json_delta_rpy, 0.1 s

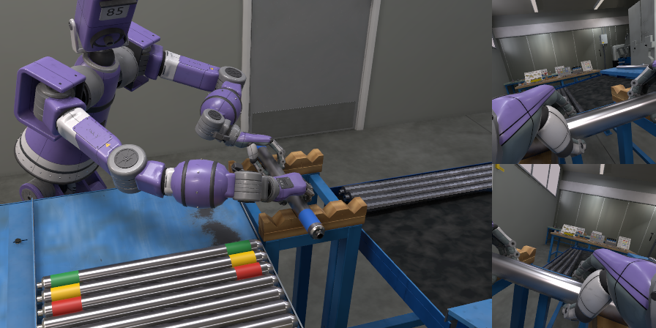R 691 -39 981, -3 54 -84, 69 62 37, 34, tips 15 22 124, 21 73 126, 4 69 126, -13 68 122. L 590 76 981, 56 -13 -82, -69 -61 -38, 33, tips 15 -23 125, 21 -73 126, 4 -69 125, -13 -68 121. Base. Camera 1088 -1294 1843, -34 80 -50, 92 40 2

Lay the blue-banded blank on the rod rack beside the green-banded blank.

{"right": {"grip": 0.31, "thumb": {"thumb_x": 0.0, "thumb_y": -2.5, "thumb_z": 0.1}, "index": {"index_x": 0.0, "index_y": -3.4, "index_z": -1.0}, "middle": {"middle_x": 0.0, "middle_y": 3.2, "middle_z": -0.7}}, "left": {"grip": 0.18, "thumb": {"thumb_x": 1.0, "thumb_y": -6.7, "thumb_z": -1.9}, "index": {"index_x": 0.0, "index_y": 5.5, "index_z": -0.9}, "middle": {"middle_x": 0.0, "middle_y": -3.2, "middle_z": -0.7}}}
